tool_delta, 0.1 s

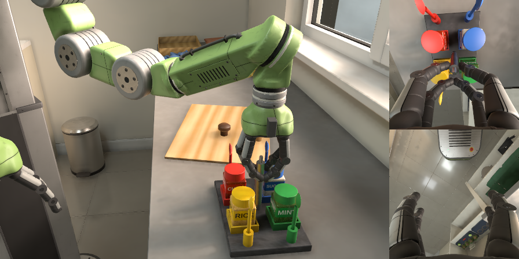R -317 371 410, 0 100 0, 76 0 65, 126, tips 18 -74 147, 18 74 147, -18 74 147, -18 -74 147. L 127 378 550, 0 100 0, 100 0 0, 12, tips 18 14 146, 18 -14 146, -18 -6 145, -18 5 146. Base. Camera 508, -1 46 89, 100 2 0

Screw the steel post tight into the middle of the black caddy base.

R500500500 L502493500500500551488t500487494i500519491m500518490r500481490 B500500500
